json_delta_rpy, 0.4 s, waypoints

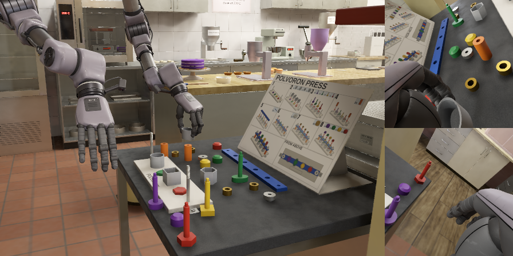R 620 59 124, 0 0 -100, 100 0 0, 96, tips 15 -12 123, 26 105 124, 5 106 125, -16 106 122, -40 102 103. L 248 405 54, 0 0 -100, -92 -40 0, 45, tips 14 -17 124, 23 -78 126, 5 -75 125, -11 -40 60, -27 -38 55. Base. Camera 1428 -49 397, -90 36 -25, 37 93 0

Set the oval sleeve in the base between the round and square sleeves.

{"right": {"position": {"x": -0.1, "y": -0.2, "z": 0.0}}, "left": {"position": {"x": -7.1, "y": -2.8, "z": 26.0}, "rotation": {"roll": -0.1, "pitch": 0.0, "yaw": 18.1}, "grip": 0.31, "thumb": {"thumb_x": 2.3, "thumb_y": -19.6, "thumb_z": -3.9}, "index": {"index_x": -1.0, "index_y": 12.6, "index_z": -1.8}, "middle": {"middle_x": 0.0, "middle_y": 8.6, "middle_z": -2.5}, "ring": {"ring_x": 0.0, "ring_y": -1.0, "ring_z": -3.5}, "little": {"little_x": 0.0, "little_y": -0.5, "little_z": -1.6}}, "base": {"forward": 0.2, "left": 0.0, "turn_left": 0.0}}
